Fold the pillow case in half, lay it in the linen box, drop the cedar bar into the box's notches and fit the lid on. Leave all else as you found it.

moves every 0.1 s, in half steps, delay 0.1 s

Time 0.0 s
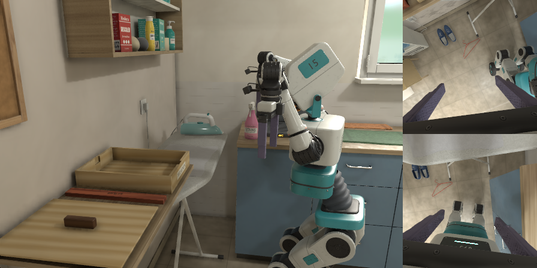C515 R575575637500600500546500589128e632529681 L555582507500600500546500589128e576530577

hold
R500496500 L500496500
R500486500e500486500 L500486500e500486500
R500474500e500472500 L500474500e500472500
R500464500e500462500 L500464500e500462500
R500454500e499460498 L500454500e500460500
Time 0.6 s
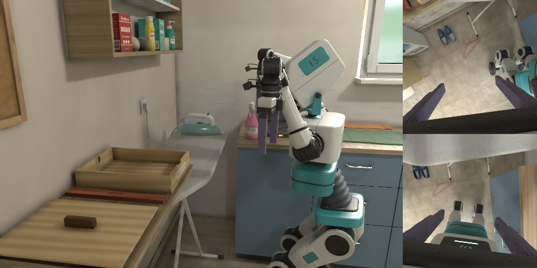C515 R575571637500600500546500589128e632526681 L555577507500600500546500589128e576527577

R500450500e499460498 L500450500e500458497
R500454500e499460498 L500454500e500460497
R500458500e499460498 L500460500e500460500
R500460500e500460500 L500462500e500460500
R500462500e500460500 L500460500e500460500
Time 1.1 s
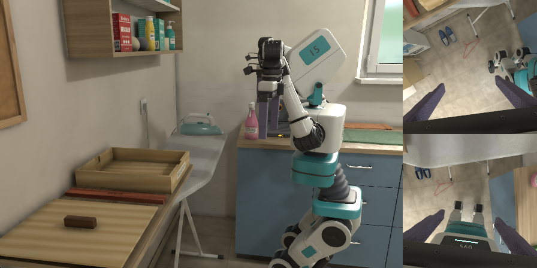C515 R575557637500600500546500589128e632513680 L555563507500600500546500589128e576514577

R500464500e501460502 L500462500e498460501
R500462500e500460500 L500462500e500460500
R500460500e500460500 L500462500e500460500
R500460500e500460500 L500460500e500460500
R500460500e500460500 L500460500e500460500
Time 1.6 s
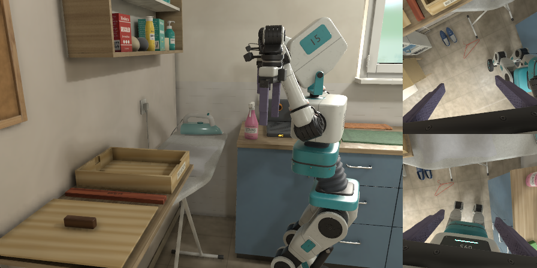C515 R575547637500600500546500589128e632504680 L555553507500600500546500589128e576505577

R500462500e500460500 L500462500e500460500
R500464500e501460502 L500464500e498460501
R500472500e501460504 L500470500e500460503
R500482500e501472504 L500482500e500474503
hold
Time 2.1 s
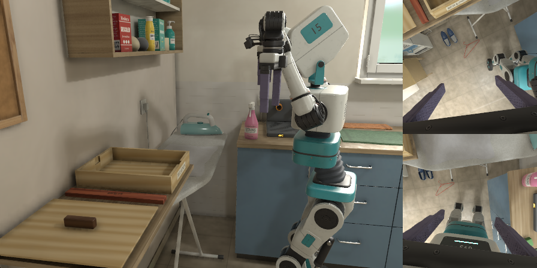C515 R575538637500600500546500589128e632492681 L555544507500600500546500589128e576494577

hold
hold
hold
R500500500
hold
R502508503499492498500
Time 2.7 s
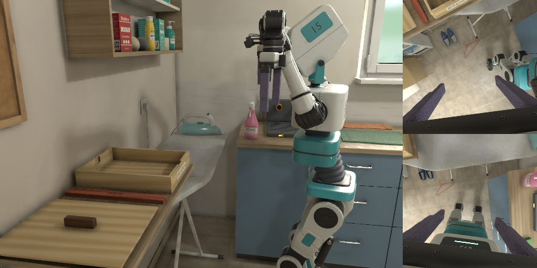C515 R575538637500600500546500589128e632491681 L555544507500600500546500589128e576493577

R508524504497478495500
R515540507495464493500e477526548
R521552510494450495500e468540566
R526560513491440497500e468552576
R529560514487436499500e470560579
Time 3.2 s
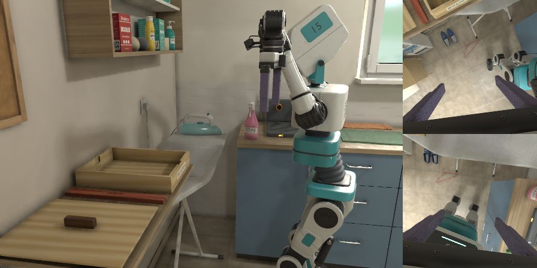C515 R579548638505600496515503599128e628497691 L555544507500600500546500589128e576492577

R528554512486436505500e474566579
R525548512487440509500e481568571
R521540512489448512500e488564560
R516528509491462511500e495552545
R509518506494476509500e498534528
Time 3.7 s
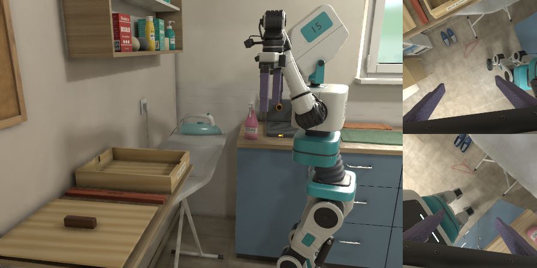C515 R586561642501599487459512591128e622514711 L555544507500600500546500589128e576492577

R504508502498488504500
hold
hold
hold
hold
L502500499
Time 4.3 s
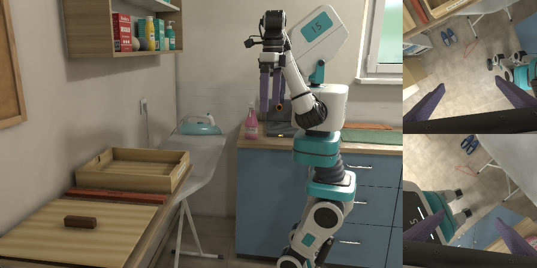C515 R587563642499599485452513587128e622519715 L555544507500600500546500589128e576492577

L508502497500498497500
L517506493498496494500e486506500
L526508489499492491500e477510502
L534508486498490490500e472514498
L543510485498490487500e467518498
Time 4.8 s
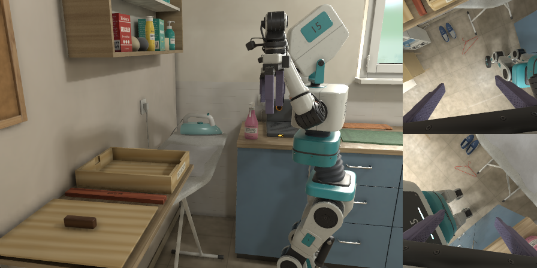C515 R587563642500599485452513587128e622519715 L560545505505600499542499591128e573494577

R500500500 L552508488496486483500e462522497
L561504489495484482500e454526498
L568500492495482479500e449530497
L574496497494480477500e445536494
L579490506492478479500e442544494
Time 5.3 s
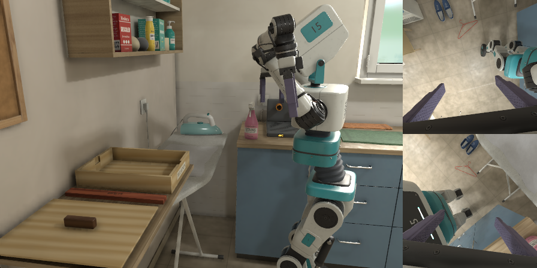C515 R587563642499599485452513587128e622519715 L578546502524597497526497597128e559502576

L580482517491476477500e442550494
L579476530490474475500e441556492
L576470542487472475500e439564489
L569466554486470476500e439572486
L561464567481472477500e444576483
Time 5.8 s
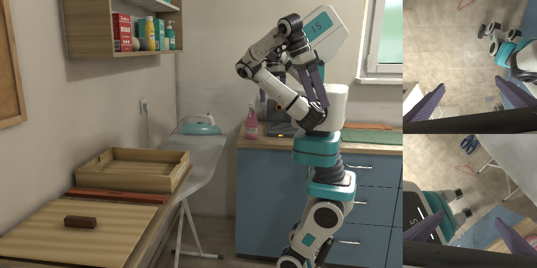C515 R587563642499599485452513587128e622519715 L598540510543590495503504600128e546514575

L550466579480472478500e447582481
L538470590478472479500e452586477
L532476605479470480500e460582467
L527484630490464485500e469566456
L520492659508454497500e482532442
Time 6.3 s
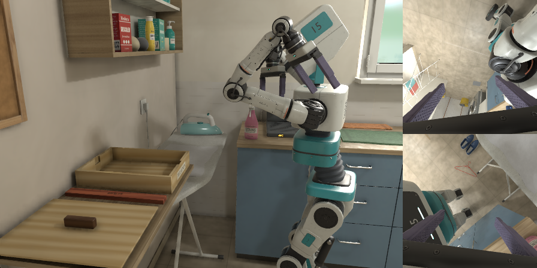C515 R587563642500599485452513587128e622519715 L610532535560579492479526594128e533536569

L500500675524446510500e494500431
L472504673535444522500e502482426
L439504657536448534500e509472418
L418510623530462540500e514474412
L415518581517482539500e517484413
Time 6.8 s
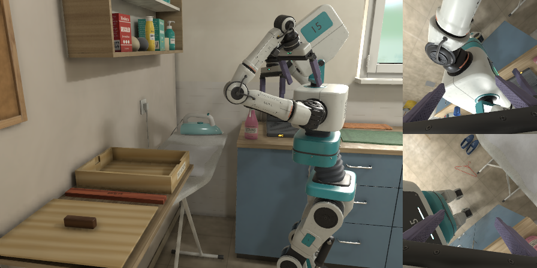C515 R587563642500599485452513587128e622519715 L602533580539585534437498577128e532536552

L426526544507500534500e517494420
L436530520501510529500e519498426
L442530508497514524500e521498432
L446530499497516519500e521502436
L448532495494518516500e520506442
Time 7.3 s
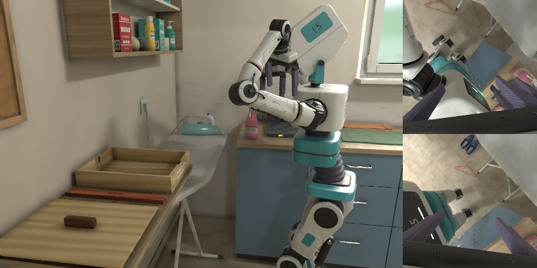C515 R587563642499599485452513587128e622519715 L582542588516593534446479582128e537535528

L452532490495518513500e522506448
L456530486495516511500e522508451
L460528484496514508500e521510456
L464528484495514506500e520510462
L469526483495514503500e519508467
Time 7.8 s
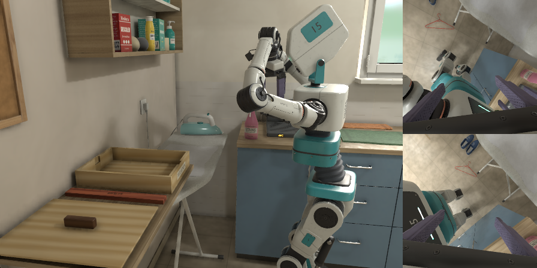C515 R587563642500599485452513587128e622519715 L571550585513595527460480589128e542537517

L474522484497512502500e517508471
L480520485497510502500e513508476
L484518487497510502500e510506483
L488514489498508501500e510506486
L490508492e506506488
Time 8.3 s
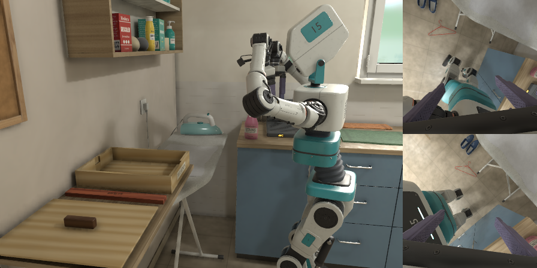C515 R587563642500599485452513587128e622519715 L565556581514596523471482594128e546539510

L494504495500502500500
hold
hold
hold
B500500501
B500500507
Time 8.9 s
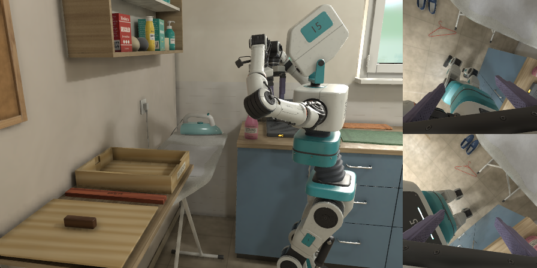C515 R587563642500599485452513587128e622519715 L564557580515596522472482594128e547540508

B500500516
B500500525
B500500533
B500500541
B500500549
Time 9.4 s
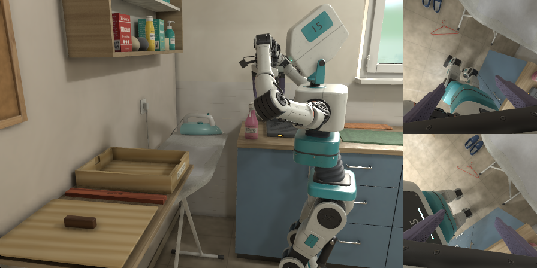C515 R584563637501599485445513582128e614519713 L566556573513596524464482592128e554540502

R499500498 B500500556
L500500497 B500500562
B500500568
B500500572
B500500575
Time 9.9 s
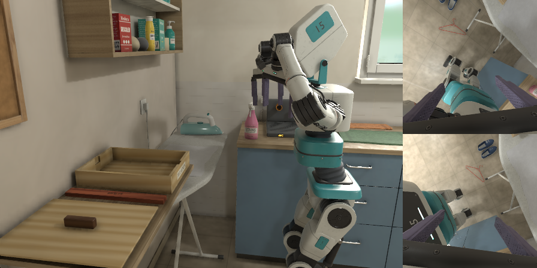C515 R577563620505599486425513565128e584519700 L577556554506596526441482579128e586541480

B500500577
B500500579
B500500579
B500500578
B500500577
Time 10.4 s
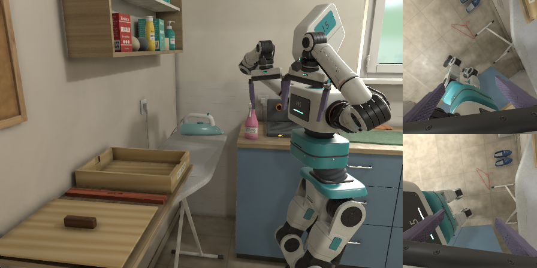C515 R575563599509599488409513539128e558519677 L595556536498596527420482557128e626541469

B500500574
B500500569
B500500564
B500500559
B500500552
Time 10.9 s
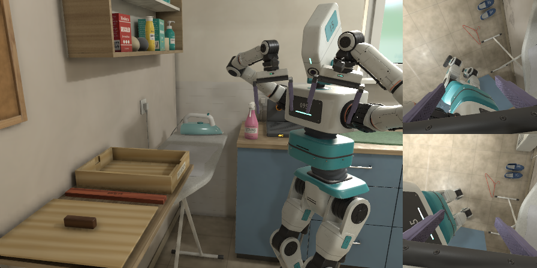C515 R578563582511599491402513516128e544519657 L613556526491596525409482537128e656541468

B500500545
B500500537
L498500501 B500500529
B500500520
B500500511
